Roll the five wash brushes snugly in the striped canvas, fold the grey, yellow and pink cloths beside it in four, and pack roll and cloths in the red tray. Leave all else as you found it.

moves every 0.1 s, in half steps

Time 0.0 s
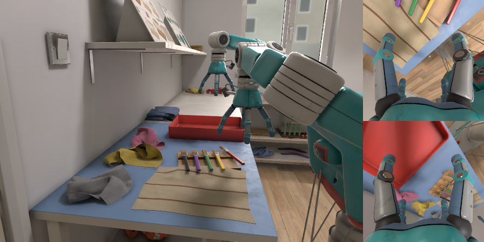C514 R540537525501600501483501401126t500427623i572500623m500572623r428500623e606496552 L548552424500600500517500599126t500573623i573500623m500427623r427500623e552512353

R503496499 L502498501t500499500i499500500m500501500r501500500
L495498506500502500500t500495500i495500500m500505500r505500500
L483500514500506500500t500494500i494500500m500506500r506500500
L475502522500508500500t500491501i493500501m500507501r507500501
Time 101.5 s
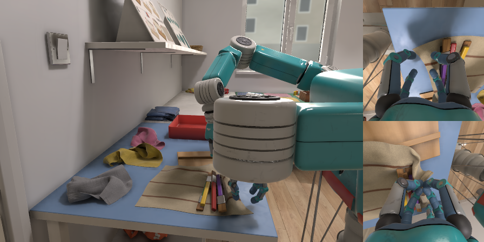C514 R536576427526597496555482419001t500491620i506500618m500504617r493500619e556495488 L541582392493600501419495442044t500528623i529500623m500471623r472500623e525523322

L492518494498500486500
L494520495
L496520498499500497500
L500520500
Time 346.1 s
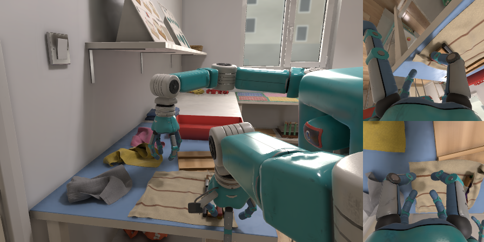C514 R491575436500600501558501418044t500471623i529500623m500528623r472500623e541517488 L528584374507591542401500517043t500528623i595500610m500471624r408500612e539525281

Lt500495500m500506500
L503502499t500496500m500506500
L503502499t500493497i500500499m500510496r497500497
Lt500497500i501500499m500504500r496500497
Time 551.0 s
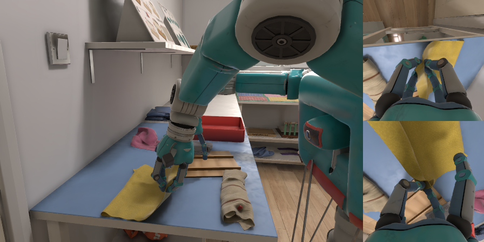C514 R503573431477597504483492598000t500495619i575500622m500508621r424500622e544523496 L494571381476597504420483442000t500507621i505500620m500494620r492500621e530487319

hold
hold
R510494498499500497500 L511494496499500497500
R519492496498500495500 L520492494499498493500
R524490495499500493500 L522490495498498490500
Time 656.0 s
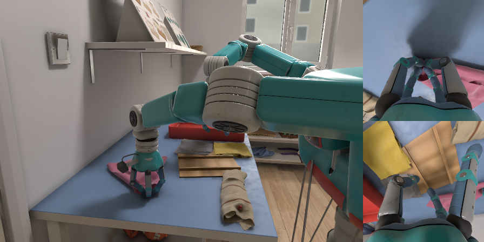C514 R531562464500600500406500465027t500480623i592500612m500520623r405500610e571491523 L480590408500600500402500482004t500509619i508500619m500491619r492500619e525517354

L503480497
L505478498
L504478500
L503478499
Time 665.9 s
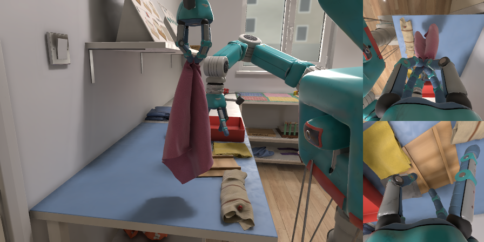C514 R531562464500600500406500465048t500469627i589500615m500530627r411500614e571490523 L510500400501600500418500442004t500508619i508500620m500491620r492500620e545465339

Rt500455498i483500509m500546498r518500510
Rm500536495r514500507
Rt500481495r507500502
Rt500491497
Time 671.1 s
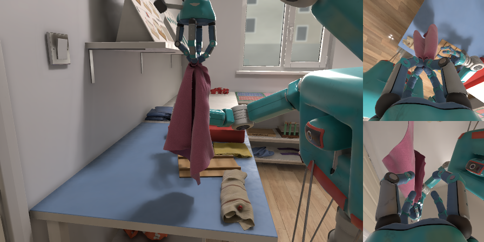C514 R515552429525500403569430517052t500468623i532500623m500533623r468500623e566563514 L511500399500600500403500525004t500508619i508500620m500491620r492500620e541469338

hold
R498500505500500500500
Re499490506
hold
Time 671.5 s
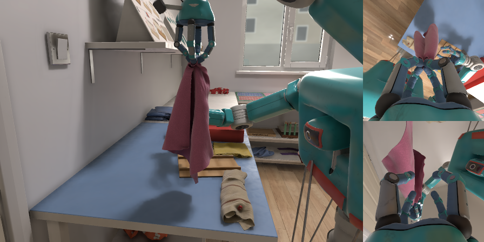C514 R514553430525500403569430517052t500468623i532500623m500533623r468500623e566562514 L510501400500600500403500525004t500508619i508500620m500491620r492500620e541469338

Re499486508
hold
hold
hold
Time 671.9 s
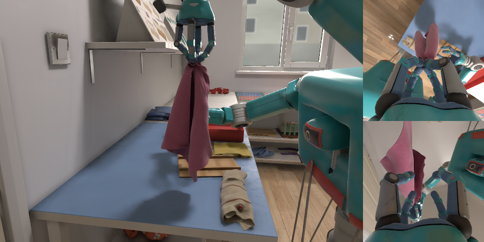C514 R514553430525500403569430517052t500468623i532500623m500533623r468500623e565560515 L510500400500600500403500525004t500508619i508500620m500491620r492500620e541469338

hold
R503496499
hold
hold
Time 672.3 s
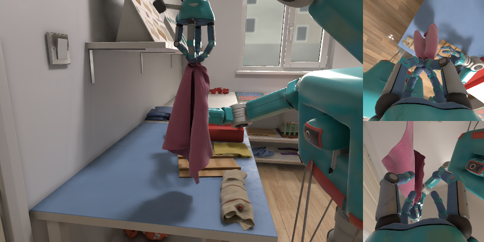C514 R514552430525500403569430517052t500468623i532500623m500533623r468500623e565560515 L510500400500600500403500525004t500508619i508500620m500491620r492500620e541469338

hold
hold
hold
hold
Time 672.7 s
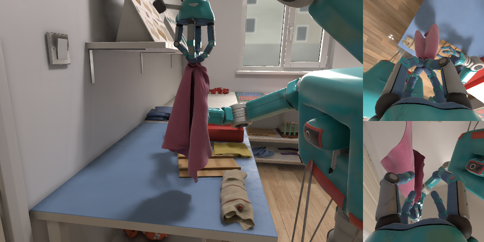C514 R514552430525500403569430517052t500468623i532500623m500533623r468500623e565560515 L510500400500600500403500525004t500508619i508500620m500491620r492500620e541469338

hold
hold
hold
Re498492505
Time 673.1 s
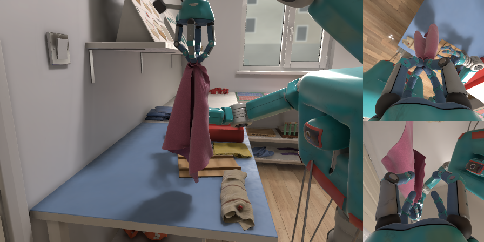C514 R514552430525500403569430517052t500468623i532500623m500533623r468500623e565560515 L510500400500600500403500525004t500508619i508500620m500491620r492500620e541469338

Re496474514
Re494460519
Re492456518
R503498499e491456516
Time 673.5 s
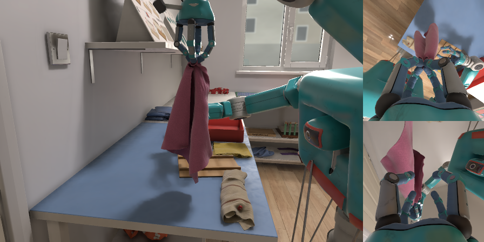C514 R514552430525500403569430517052t500468623i532500623m500533623r468500623e564553519 L510500400500600500403500525004t500508619i508500620m500491620r492500620e541469338

Re492458512
hold
hold
hold
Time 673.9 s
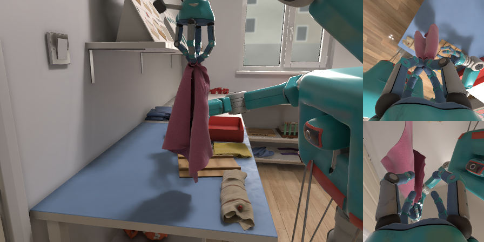C514 R514552430524501403569430517052t500468623i532500623m500533623r468500623e563548520 L510500400500600500403500525004t500508619i508500620m500491620r492500620e541469338

hold
hold
hold
hold
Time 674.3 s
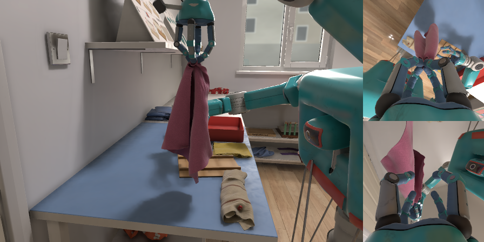C514 R514552430524501403569430517052t500468623i532500623m500533623r468500623e563548520 L510500400500600500403500525004t500508619i508500620m500491620r492500620e541469338

R505498489506500501500
R507498479514500504500i499500500m500499500r501500500
R509496475518500504500
R506498476518500504500t500501500e491488496
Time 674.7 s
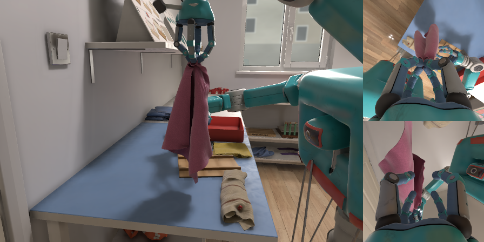C514 R516553426524511404571430510051t500468623i532500623m500532623r468500623e562545520 L510500400500600500403500525004t500508619i508500620m500491620r492500620e541469338

R507500475516500503500m500499500e490492493
R507500475516500503500i499500500r501500500e490490493
R509498475518500504500t500501500m500499500e490486493
R509496475515500505500e489488491
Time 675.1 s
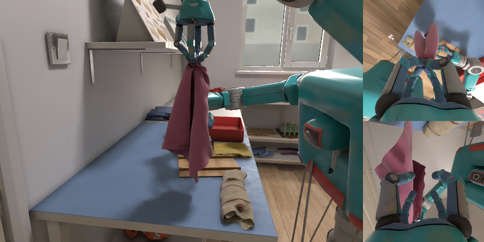C514 R517553420524523406573431502049t500469623i531500623m500531623r469500623e560543518 L510500400500600500403500525004t500508619i508500620m500491620r492500620e541469338

R509498475510500502500t500505498i494500498m500494498r506500498e490498489
R507498475t500501500i499500500m500499500r501500500e492508488
R508498473t500504499i495500499m500495499r505500499e492512488
R510496474t500500501i501500501m500500501r500500501e491512485
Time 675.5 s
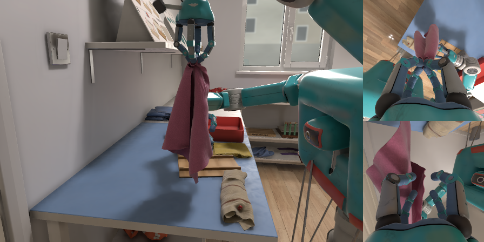C514 R518554415524526407573431500043t500472623i528500622m500528622r472500622e558543516 L510501400500600500403500525004t500508619i508500620m500491620r492500620e541469338

R508496473t500503499i495500499m500495499r505500499e494508489
R506496476t500499501i501500501m500501501r499500501
R506498485
hold
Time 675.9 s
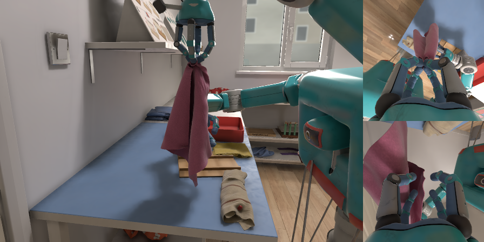C514 R519554411524526406573432500043t500472623i528500623m500528623r473500623e557544514 L510500400500600500403500525004t500508619i508500620m500491620r492500620e541469338

R503498499
Ri501500500r499500500
hold
hold
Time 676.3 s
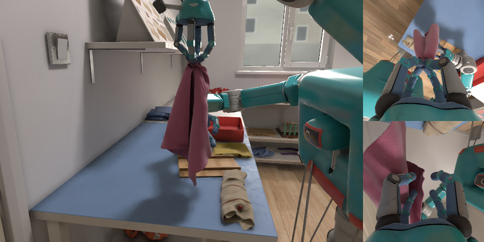C514 R519554411524526406573432500044t500471623i529500623m500528623r472500623e557544514 L510500400500600500403500525004t500508619i508500620m500491620r492500620e541469338

hold
hold
hold
hold
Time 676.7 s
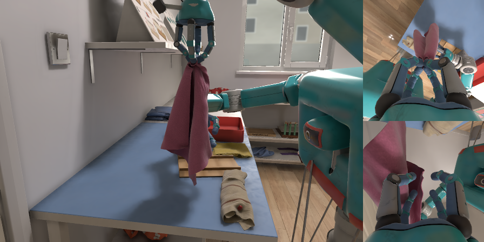C514 R519554411524526406573432500044t500471623i529500623m500528623r471500623e557544514 L510500400500600500403500525004t500508619i508500620m500491620r492500620e541469338

hold
hold
hold
hold
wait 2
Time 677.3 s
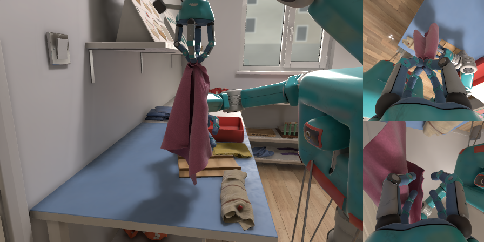C514 R519554411524526406573432500043t500471623i529500623m500528623r471500623e557544514 L510500400500600500403500525004t500508619i508500620m500491620r492500620e541469338

hold
Rt500503500i497500500m500497500r503500500
Rt500506500i495500500m500495500r505500500
Ri495500500m500495500r505500500
Rt500503500m500497500r503500500
Rt500506498i492500497m500492497r508500497
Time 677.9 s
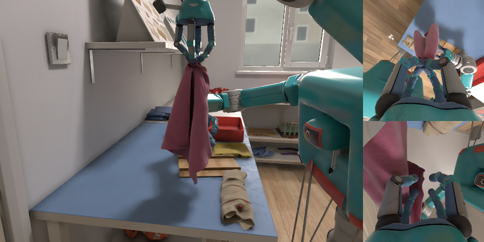C514 R519554411524526406573432500033t500477623i524500623m500523623r476500623e557544514 L510500400500600500403500525004t500508619i508500620m500491620r492500620e541469338

Rt500501500i498500500m500498500r502500500
Rt500505498i494500498m500494498r506500498
Rt500500501i501500501m500501501r499500501
Rt500504501i497500501m500497501r503500501
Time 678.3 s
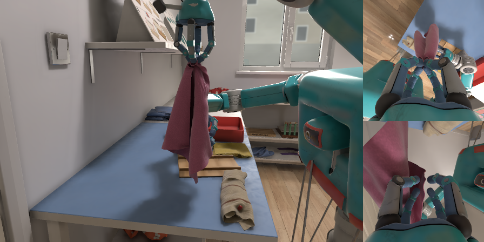C514 R519554411524526406573432500026t500481623i520500622m500519622r480500622e557544514 L510500400500600500403500525004t500508619i508500620m500491620r492500620e541469338

Rt500503501
Rt500504500i496500500m500496500r504500500
Rt500507497i491500496m500491496r509500496
Rt500502500i498500500m500498500r502500500
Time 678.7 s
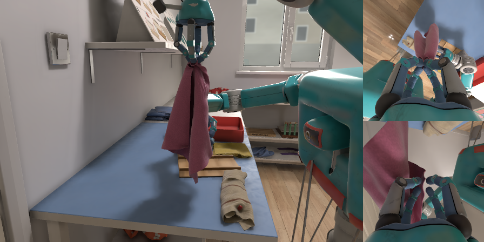C514 R519554411524526406573432500015t500486622i514500622m500514622r486500622e557544514 L510500400500600500403500525004t500508619i508500620m500491620r492500620e541469338

Rt500504501i496500501m500496501r504500501
Rt500502501i499500502r501500502
Ri496500500m500497500r504500500
Rt500506497i492500496m500492496r508500496
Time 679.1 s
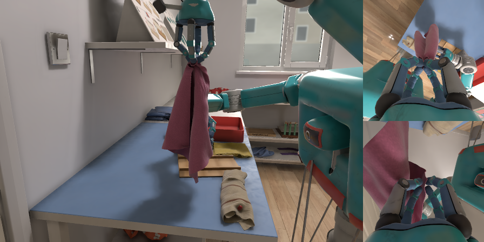C514 R519554411524526406573432500010t500489623i512500623m500512623r488500623e557544514 L510500400500600500403500525004t500508619i508500620m500491620r492500620e541469338

Rt500502500i498500500m500498500r502500500
Rt500504501i496500501m500496501r504500501
Rt500503501
Rt500505500i495500500m500495500r504500500
